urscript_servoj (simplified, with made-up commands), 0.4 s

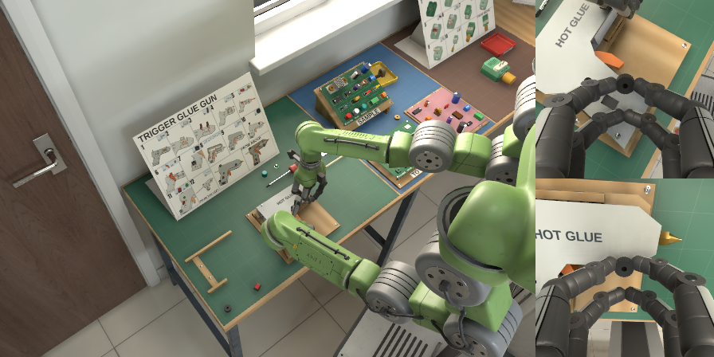R joints -16 0 72 7 32 -100 147, 510 -69 810, -7 1 -100, -18 -98 0, 13, tips 18 -14 146, 18 14 146, -18 6 143, -18 -6 143. L joints -2 -31 78 36 58 -89 35, 472 57 815, 14 -51 -85, -97 -25 -1, 13, tips 18 15 146, 18 -15 146, -18 -6 142, -18 6 142. Torso joints 753. Base. Camera 122 643 2009, 36 -46 -81, -80 -61 0
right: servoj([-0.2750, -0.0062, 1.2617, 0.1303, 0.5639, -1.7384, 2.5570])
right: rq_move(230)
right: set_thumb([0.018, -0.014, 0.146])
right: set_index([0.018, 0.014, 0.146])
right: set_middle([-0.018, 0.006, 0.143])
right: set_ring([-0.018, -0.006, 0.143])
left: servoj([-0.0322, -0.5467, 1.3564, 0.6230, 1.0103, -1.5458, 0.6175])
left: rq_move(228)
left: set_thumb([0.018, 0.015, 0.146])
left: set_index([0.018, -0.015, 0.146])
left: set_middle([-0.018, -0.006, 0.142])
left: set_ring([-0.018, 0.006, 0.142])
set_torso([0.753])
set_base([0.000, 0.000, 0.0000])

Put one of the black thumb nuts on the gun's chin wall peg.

right: servoj([-0.2710, -0.0036, 1.2710, 0.1104, 0.5744, -1.7273, 2.6673])
right: rq_move(255)
right: set_thumb([0.018, -0.006, 0.142])
right: set_index([0.018, 0.000, 0.140])
right: set_middle([-0.018, 0.001, 0.141])
right: set_ring([-0.018, -0.001, 0.141])
left: servoj([-0.0314, -0.5432, 1.3492, 0.6196, 1.0111, -1.5417, 0.6123])
left: rq_move(255)
left: set_thumb([0.018, 0.005, 0.142])
left: set_index([0.018, -0.001, 0.141])
left: set_middle([-0.018, -0.002, 0.141])
left: set_ring([-0.018, 0.001, 0.141])
